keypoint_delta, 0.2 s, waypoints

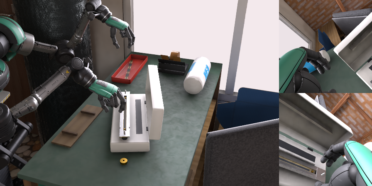R -104 692 1067, 16 99 -3, 98 -17 -14, 40, tips 15 20 124, 24 74 126, 6 74 126, -10 40 66, -21 39 59. L -76 573 1410, 16 99 -4, -97 17 20, 41, tips 15 -19 124, 24 -74 126, 6 -74 125, -10 -40 66, -21 -39 60. Base. Camera 847, 0 50 86, 100 1 0

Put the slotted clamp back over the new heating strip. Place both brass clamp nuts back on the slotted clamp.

R526499411493499503483505493t500500500i500500500m500500500r500500500l501500499 L506509507488500511488504481t500500500i500500500m500500500r500500500l500500500 B500499500
